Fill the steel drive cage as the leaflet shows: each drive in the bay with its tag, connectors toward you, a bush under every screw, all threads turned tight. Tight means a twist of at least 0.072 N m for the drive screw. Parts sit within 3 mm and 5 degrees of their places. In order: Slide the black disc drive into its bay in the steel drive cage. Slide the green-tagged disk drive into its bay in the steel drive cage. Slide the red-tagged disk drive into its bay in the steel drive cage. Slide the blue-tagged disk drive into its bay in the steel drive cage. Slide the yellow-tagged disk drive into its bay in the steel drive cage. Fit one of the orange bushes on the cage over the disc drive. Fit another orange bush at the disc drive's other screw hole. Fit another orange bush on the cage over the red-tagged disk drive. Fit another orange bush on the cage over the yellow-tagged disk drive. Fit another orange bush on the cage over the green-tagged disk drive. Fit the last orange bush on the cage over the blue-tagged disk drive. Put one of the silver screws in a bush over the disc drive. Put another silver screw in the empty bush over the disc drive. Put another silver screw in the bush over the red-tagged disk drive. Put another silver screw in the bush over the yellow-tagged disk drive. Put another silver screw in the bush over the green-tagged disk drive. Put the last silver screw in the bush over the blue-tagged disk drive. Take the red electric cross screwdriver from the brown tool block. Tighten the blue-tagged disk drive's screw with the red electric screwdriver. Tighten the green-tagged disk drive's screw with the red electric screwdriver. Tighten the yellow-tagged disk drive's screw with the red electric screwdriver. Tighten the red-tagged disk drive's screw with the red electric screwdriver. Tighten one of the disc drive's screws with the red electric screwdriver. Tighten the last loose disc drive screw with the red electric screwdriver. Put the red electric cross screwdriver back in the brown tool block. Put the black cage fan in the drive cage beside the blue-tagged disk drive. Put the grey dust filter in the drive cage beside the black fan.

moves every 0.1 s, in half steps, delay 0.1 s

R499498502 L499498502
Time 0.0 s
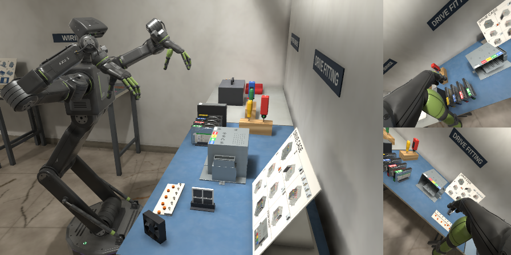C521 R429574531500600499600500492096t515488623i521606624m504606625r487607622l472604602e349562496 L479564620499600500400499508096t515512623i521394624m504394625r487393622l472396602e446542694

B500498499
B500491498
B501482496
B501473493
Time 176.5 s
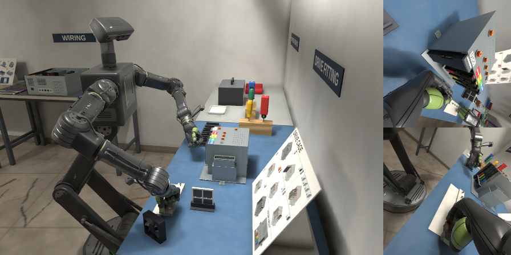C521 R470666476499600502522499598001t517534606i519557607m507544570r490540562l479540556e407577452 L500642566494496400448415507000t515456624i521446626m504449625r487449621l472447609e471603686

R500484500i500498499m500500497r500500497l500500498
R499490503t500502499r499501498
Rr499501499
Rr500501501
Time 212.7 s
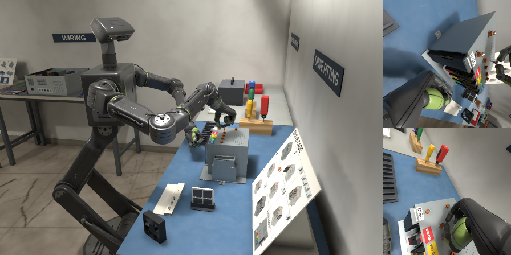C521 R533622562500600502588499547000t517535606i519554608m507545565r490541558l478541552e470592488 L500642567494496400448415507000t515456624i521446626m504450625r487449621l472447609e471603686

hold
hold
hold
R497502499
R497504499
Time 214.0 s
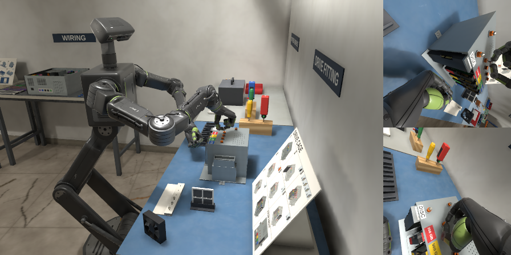C521 R533626562500600502588499547000t517535606i519554608m507545565r490541558l478541552e470594488 L500642567494496400448415507000t515456624i521446626m504450625r487449621l472447609e471603686

Rt500496500i500503500r500499500
Rt500494500i499505500
Rt500498500i499505500
R498498501i499505500m500499504r500500503l500499502
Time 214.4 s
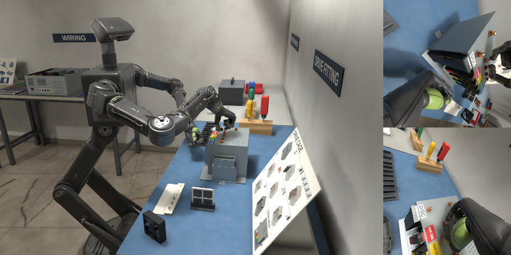C521 R533626562500600502588499547004t517531606i519557608m507545565r490541558l478541552e470594488 L500642567494496400448415507000t515456624i521446626m504450625r487449621l472447609e471603686

Rm500499507l501497503
R498496501t500499500i499503500m499499507l501499505
R495482496t500499500i500502500m499500505r500500502
R489468488i500501500r500500502l500500503
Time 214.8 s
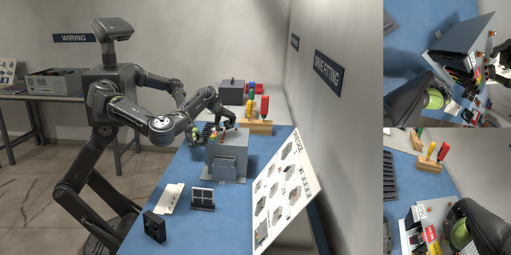C521 R533626562500600502588499547006t517531606i518562608m507543571r490541561l479539555e470594488 L500642567494496400448415507000t515456624i521446626m504450625r487449621l472447609e471603686

R472474465m500500502r500500502
R454490439r500500502l500500502e456490442
R442498420r500500502e435490426
R438498413r500500502
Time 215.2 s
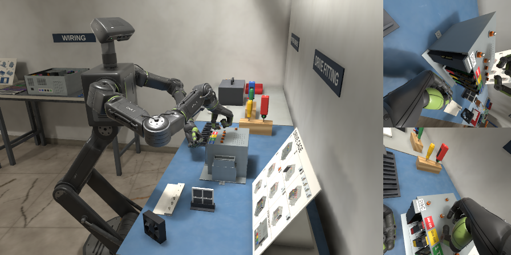C521 R528622554500600501588499547007t517531606i518563608m506543574r490541563l479539558e464592480 L500642567494496400448415507000t515456624i521446626m504450625r487449621l472447609e471603686

R436500414r500500502
R437502416
R437508416
R437514416500502500500
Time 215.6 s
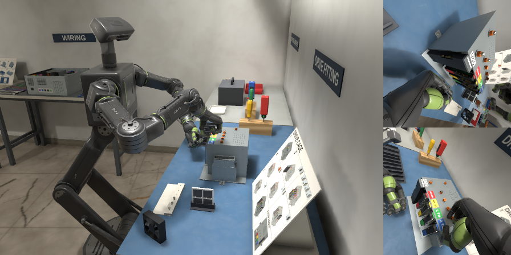C521 R514623535501600501588499547007t517531606i518563608m506543574r490541565l479539559e446590465 L500642567494496400448415507000t515456624i521446626m504450625r487449621l472447609e471603686

R439528419r500499501
R443540422
R445552427
R447560431
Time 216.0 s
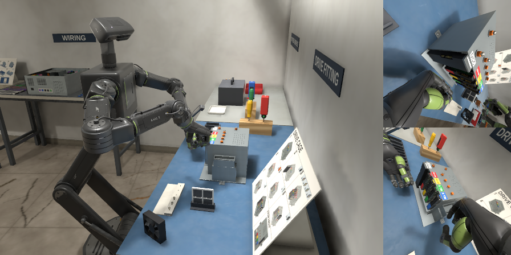C521 R501629517501600501589499546007t517531606i518563608m506543574r490540566l479539559e423583455 L500642566494496400448415507000t515456624i521446626m504450625r487449621l472447609e471603686

R449564434
R448564432
R446564433
R446562433497500499500
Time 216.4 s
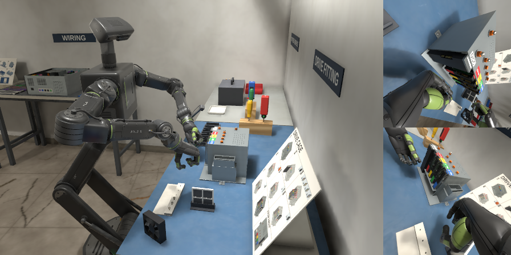C521 R488645500501600502589499546007t517531606i518563608m506543574r490540566l479539559e404572452 L500642566494496400448415507000t515456624i521446626m504450625r487449621l472447609e471603686

R452556439
R458550447
R469538460
R479524473
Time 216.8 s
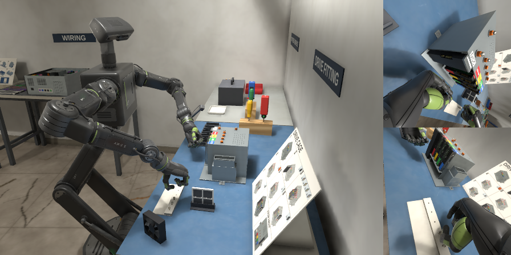C521 R480656489501600501589499546007t517531606i518563608m506543574r490540566l479539559e400568453 L500642566494496400448415507000t515456624i521446626m504450625r487449621l472447609e471603686

R489510488 Li500502499
hold
hold
hold
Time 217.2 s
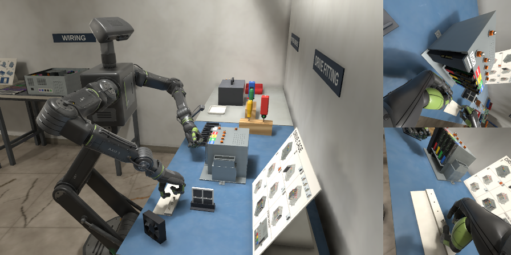C521 R477659485501600501589499546007t517531606i518563608m506543574r490540566l479539559e399567453 L500642566494496400448415507000t515456624i522446625m504450625r487449621l472447609e471603686

R497498504500502500500
R501502506
R505508513
R506512515
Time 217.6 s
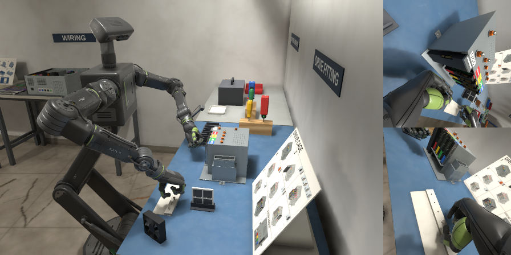C521 R477660486501600501589499545007t517531606i518563608m506543574r490540566l479539559e399567453 L500642566494496400448415507000t515456624i522446625m504450625r487449621l472447609e471603686

R503516510
R498514505 Li499503499
R497506504
hold
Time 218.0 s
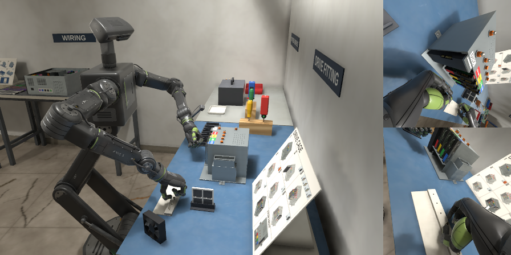C521 R478664487501600501589499545007t517531606i518563608m506543574r490540566l479539559e401570453 L500642566494496400448415507000t515456624i521446625m504450625r487449621l472447609e471603686

hold
Rt500505500i500495500
hold
Ri500495500
Ri501495500
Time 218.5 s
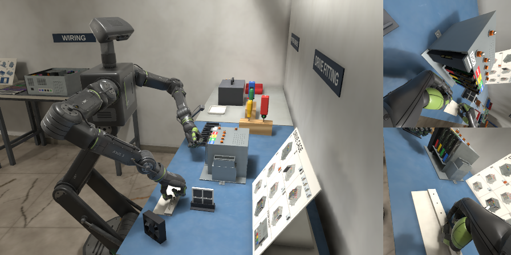C521 R478664487501600501589499545002t517534606i518560608m506543574r490540566l479539559e402570453 L500642566494496400448415507000t515456624i521446625m504450625r487449621l472447609e471603686

Rt500501500i501495500
Rt500496500i501495500
Rt500497500
Rt500502499i500497498m500500499r500500499
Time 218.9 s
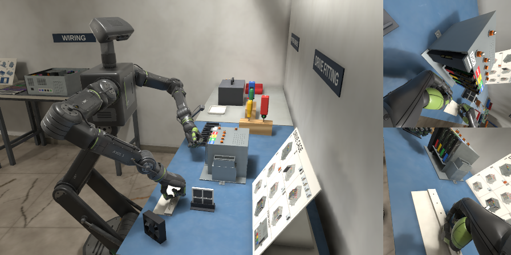C521 R478664487501600501589499545000t517535606i519555608m506543574r490540566l479539559e402570453 L500642566494496400448415507000t515456624i521446625m504450625r487449621l472447609e471603686

Rt500505498i500497497m500500497r500500497l500500497
Rl501500497
Rt501505498i501496498m500500497r500500497
Rm500500497r500500497l501501498
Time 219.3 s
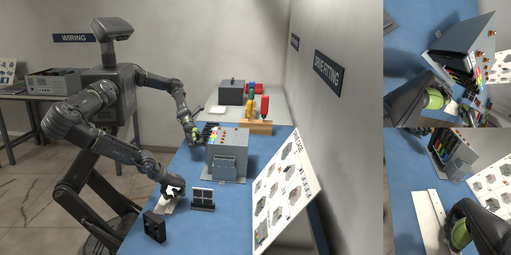C521 R478664487501600501589499545000t517535606i519554608m506543571r490540564l479539557e402570453 L500642566494496400448415507000t515456624i521446625m504450625r487449621l472447609e471603686

Rm500500497r500500497l500500498
Rm500500497r500500497l500500498
Rm500500497r500500497l500500498
hold
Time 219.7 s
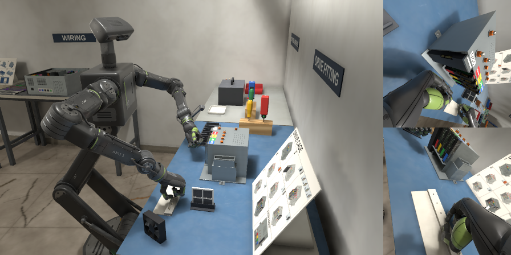C521 R478664487501600501589499545000t517535606i519554608m506543568r491540560l479539554e402570453 L500642566494496400448415507000t515456624i521446625m504450625r487449621l472447609e471603686

Rm500501498r499501498l500501499
R499498503
hold
hold
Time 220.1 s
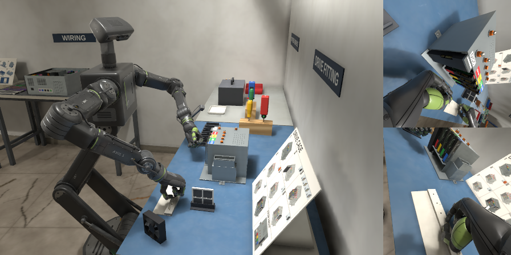C521 R478664487501600501589499545000t517535606i519554608m506544565r490540558l478541553e402570453 L500642566494496400448415507000t515456624i521446625m504450625r487449621l472447609e471603686

R499488503m500500499r500502499l500501499
R500476504
R504472507
R509470513
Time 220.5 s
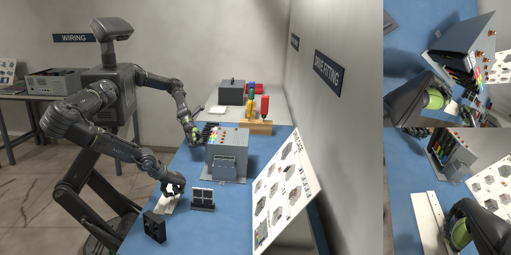C521 R478661488501600501589499545000t517535606i519554608m506544565r490542557l478541552e401569453 L500642566494496400448415507000t515456624i521446625m504450625r487449621l472447609e471603686

R519466526
R530458543
R541450555502502499500
R549442562
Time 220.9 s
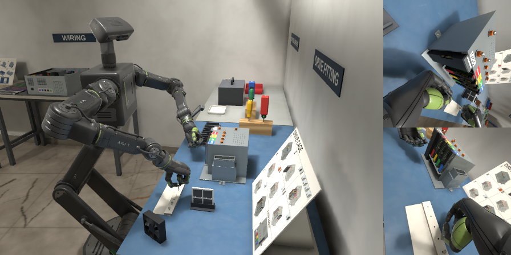C521 R484653494501600501589499545000t517535606i519554608m506544564r490542557l478542552e402570453 L500642566494496400448415507000t515456624i521446625m504450625r487449621l472447609e471603686

R552438568500502500500
R553436569500504500500
R553436569
R550436569500502500500e577536513
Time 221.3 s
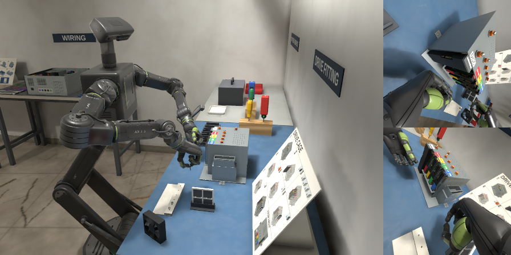C521 R497638510501600501590499543000t517535606i519554608m506544564r490542557l478542552e415581453 L500642566494496400448415507000t515456624i521446625m504450625r487449621l472447609e471603686

R549438567500502500500
R550438569500502500500
R552444572500502500500
R555450573500502500500
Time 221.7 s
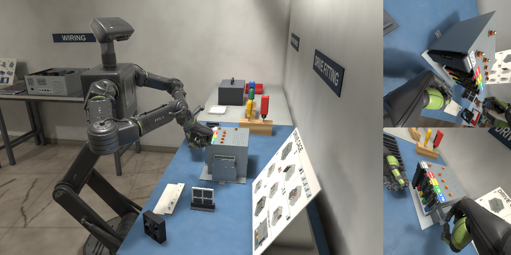C521 R507627523500600502591499541000t517535606i519554608m506544564r490542557l478542552e429586457 L500642566494496400448415507000t515456624i521446625m504450625r487449621l472447609e471603686

R557460578500502500500
R558472580500504500500
R559484582
R557492578499502498500e578502565 Li500502499
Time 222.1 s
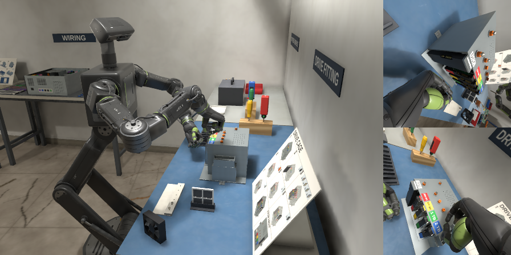C521 R520619539500600502592499539000t517535606i519554608m506544564r490542557l478542552e451590468 L500642567494496400448415507000t515456624i521446625m504450625r487449621l472447609e471603686

R550496569499502498500
R540502554
R523514535502502499500
R510518515
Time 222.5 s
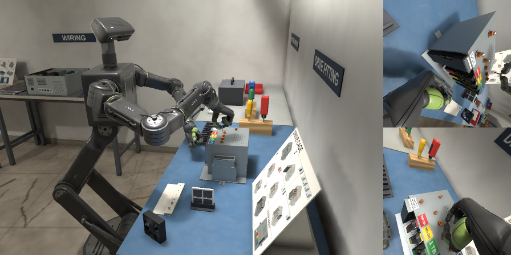C521 R531620553500600501592500538000t517535606i519554608m506544564r490542557l478542552e465591481 L500642567494496400448415507000t515456624i521446625m504450625r487449621l472447609e471603686

R502512504
hold
hold
R498498501
hold
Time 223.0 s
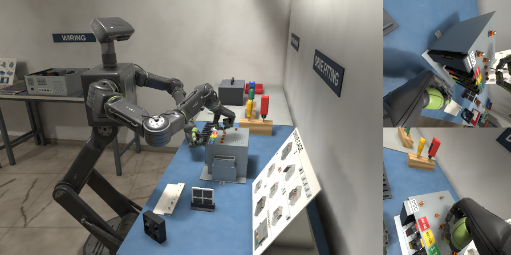C521 R532622554500600502593499538000t517535606i519554608m506544564r490542557l478542552e466592483 L500642567494496400448415507000t515456624i521446625m504450625r487449621l472447609e471603686

R497502499
R498506496
R498504496 Li500503499
hold
hold
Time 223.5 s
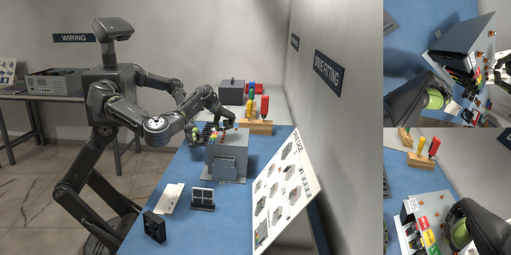C521 R532623553500600502593499538000t517535606i519554608m506544564r490542557l478542552e466593483 L500642567494496400448415507000t515456624i521446625m504450625r487449621l472447609e471603686

hold
R496500500
R496504500
hold
R498500501
hold
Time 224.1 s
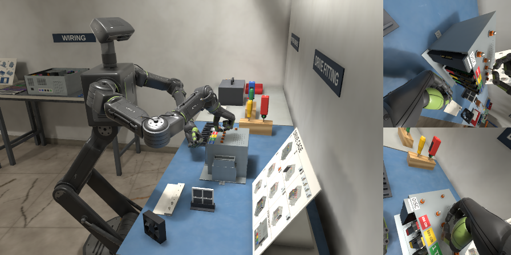C521 R532624553500600502593499538000t517535606i519554608m506544564r490542557l478542552e466593482 L500642567494496400448415507000t515456624i522446625m504450625r487449621l472447609e471603686

hold
R498506501
R498512501t500503498i500497498 Lt500496499
R497510499t500501499i500499499
Rt500499500i500501500
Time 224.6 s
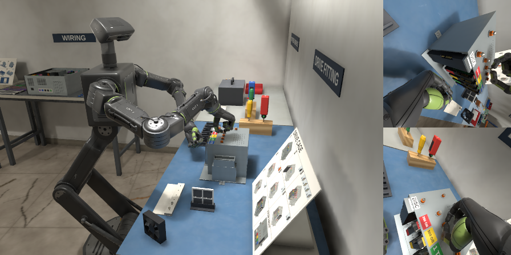C521 R532626553500600502593499538000t517535606i519554608m506544564r490542557l478542552e465594482 L500642567494496400448415507000t515456624i522446625m504449625r487449621l472447609e471603686

Rt500496501i500503500
R498498501t500494501i500505500
Rt500498500i499507500m500499504r500499504l500499502
Rm500500506l501497503
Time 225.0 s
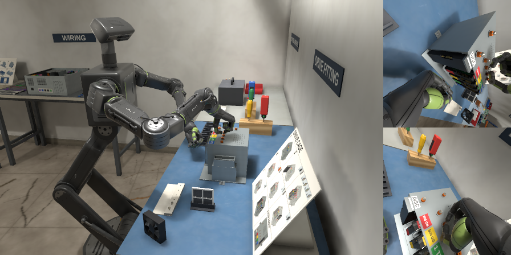C521 R532626553500600502593499538004t517531607i519557608m506544564r490542557l478542552e465594482 L500642567494496400448415507000t515456624i522446625m504449625r487449621l472447609e471603686

Rm500500506l500499503
R497494499i499502500m500500506r500500502
R495482496r500500502l500500502
R490470490r500500502
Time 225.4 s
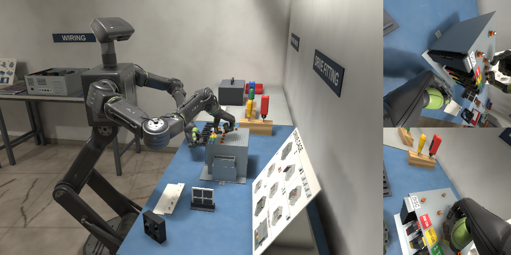C521 R532626553500600502593499538006t517531606i518563608m506544572r490541562l478540555e465594482 L500642567494496400448415507000t515456624i522446625m504449625r487449621l472447609e471603686

R473474467t500499500r500500502
R456488442500498500500r500500502l501500502 Lt500497499
R443496424r500500502
R438500417500496500500
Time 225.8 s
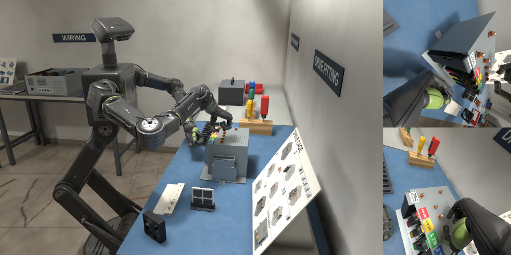C521 R526622546501600502592499538007t517531606i518563608m506543574r490541564l478539557e460592476 L500642567494496400448415507000t515456624i522446625m504449625r487449621l472447609e471603686

R436508418r500499501l500500502e410480432
R436516418500498500500r500499501
R440526421498498501500
R441536423498496501500
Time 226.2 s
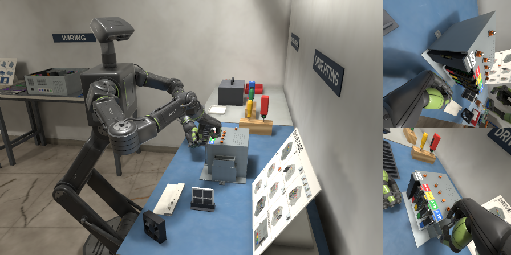C521 R513624528501600502592498540008t517530606i518563608m506543574r490540566l479539560e440588461 L500641567494496400448415507000t515456624i522446625m504449625r487449621l472447609e471603686

R443544426
R444548428500498500500
R446552429500498500500
R446552429500498500500
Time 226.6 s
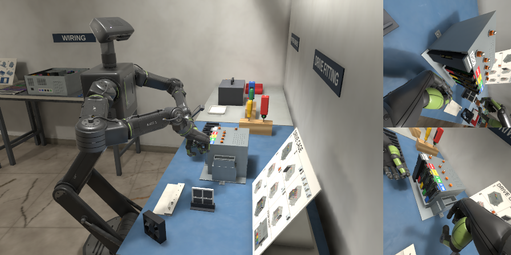C521 R500634511501600501591499542008t517530606i518563608m506543574r490540566l479539560e419582454 L500642566494496400448415507000t515456624i522446625m504449625r487449621l472447609e471603686

R444552428
R445552430498498501500
R445552430498496501500
R445550432
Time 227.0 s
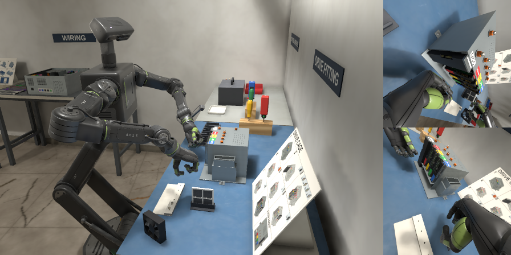C521 R489646496501600501590499543008t517530606i518563608m506543574r490540566l479539560e404572452 L500642566494496400448415507000t515456624i522446625m504449625r487449621l472447609e471603686

R449546434499498498500
R457540444
R466532457498498501500
R477520474
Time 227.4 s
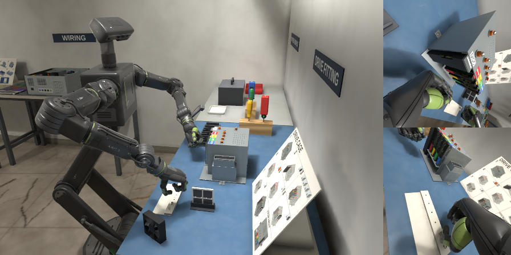C521 R478656482501600502589498545008t517530606i518563608m506543574r490540566l479539560e397566453 L500642566494496400448415507000t515456624i522446625m504449625r487449621l472447609e471603686

R487508489
R495500498
hold
hold
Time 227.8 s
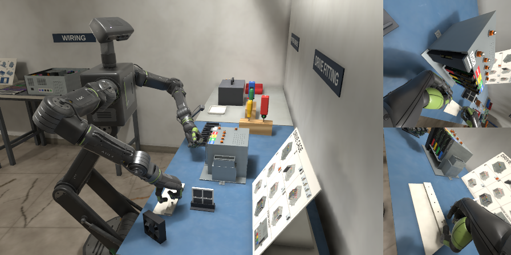C521 R475659478501600501589499545008t517530606i518563608m506543574r490540566l479539560e396566453 L500642566494496400448415507000t515456624i522446625m504449625r487449621l472447609e471603686

R505504509
R508512514
R507516512
R503516505
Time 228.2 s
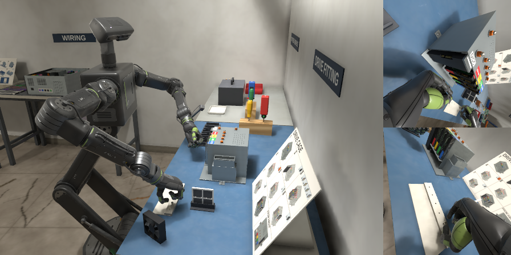C521 R476662479501600501589499545008t517530606i518563608m506543574r490540566l479539560e399568453 L500642566494496400448415507000t515456624i522446625m504449625r487449621l472447609e471603686

R499510503
hold
hold
Rt500505500i501494500
hold
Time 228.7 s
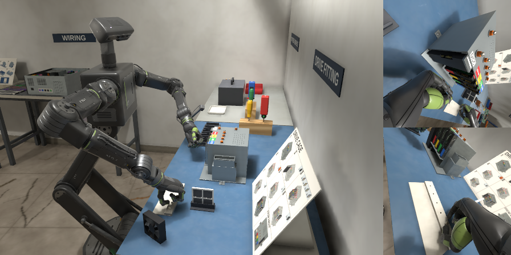C521 R477664479501600501589499545007t517530606i518563608m506543574r490540566l479539560e399569453 L500642566494496400448415507000t515456624i522446625m504449625r487449621l472447609e471603686

Ri501494500
Rt500502500i500494500
Ri500494500
Rt500501500i501495499
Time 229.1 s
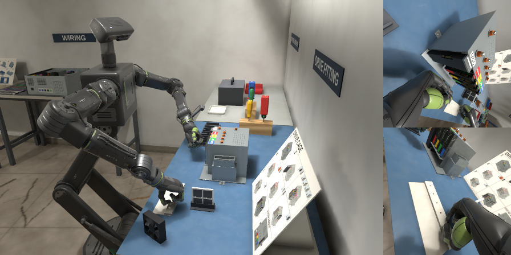C521 R477664479501600501589499545000t517535607i519555609m506544574r490540566l479539560e399569453 L500642566494496400448415507000t515456624i522446625m504449625r487449621l472447609e471603686

Rt501499499i501498498l500500499
Rt501502498i501497497m500500498r500500498l500500498
Rm500500497r500500497l501500497
Rt500504499i500497499m500500497r500500497
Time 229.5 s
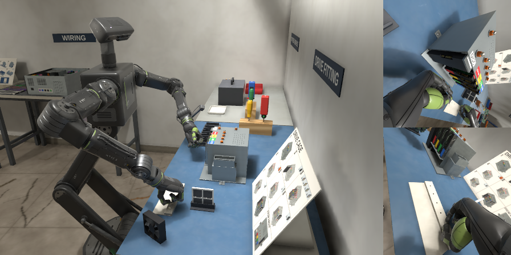C521 R477664479501600501589499545000t518534606i519554608m506544573r490540565l478539559e399568453 L500642566494496400448415507000t515456624i522446625m504449625r487449621l472447609e471603686

Rm500500497r500500497l501500497
Rm500500497r500500497
Rt500503498m500500497
R499496503r500501498l500501499
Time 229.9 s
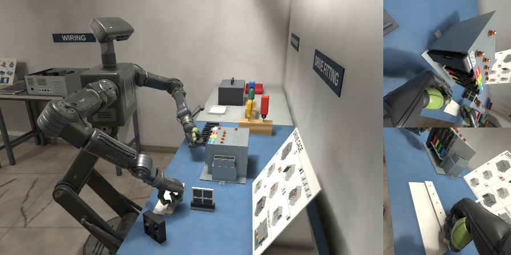C521 R477664479501600501589499545000t518535607i519554609m507544569r490540561l479539555e399568453 L500642566494496400448415507000t515456624i522446625m504449625r487449621l472447609e471603686

R499488503m500500498l500501499
R499478503l500501499
R503472505i501496498r499501499
R508472514l500500499
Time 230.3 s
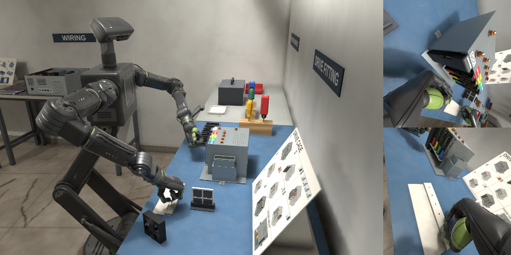C521 R477661479501600501589499545000t518535606i519554609m507544567r490541560l479541554e398567453 L500642566494496400448415507000t515456624i522446625m504449625r487449621l472447609e471603686

R520470528502502499500
R531468542t500504498r500501499
R543460559500504500500m500501499
R552452568500506500500
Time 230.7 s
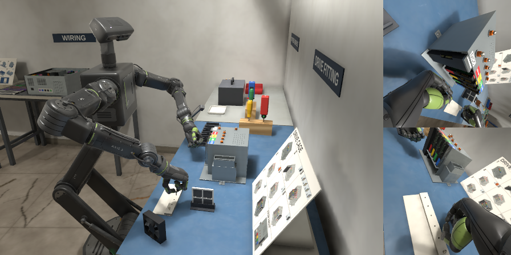C521 R483653488501600501590499544000t517535606i519554609m507544566r490542559l478541553e401569453 L500642566494496400448415507000t515456624i522446625m504449625r487449621l472447609e471603686

R555448570500506500500
R556446572500504500500i501496497r500500499l500501499
R554448571500504500500m500500499
R554448571500506500500
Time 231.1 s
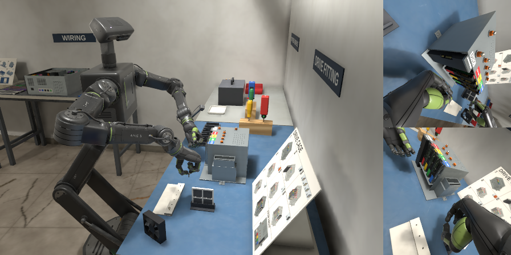C521 R496642503500600501591499541000t517535606i519554609m507545565r490542558l478541553e411579453 L500642567494496400448415507000t515456624i522446625m504449625r487449621l472447609e471603686

R554448571502506499500e578540515
R555448573502504499500
R554448571500504500500
R552450572498506501500
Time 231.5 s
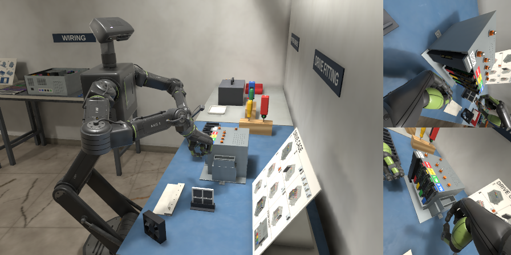C521 R507633516501600502593499538000t517535606i520554609m507545565r490542558l478541552e424585455 L500642566494496400448415507000t515456624i522446625m504449625r487449621l472447609e471603686

R552450572499506498500
R555450573499504498500
R555456573500504500500
R552466572500506500500
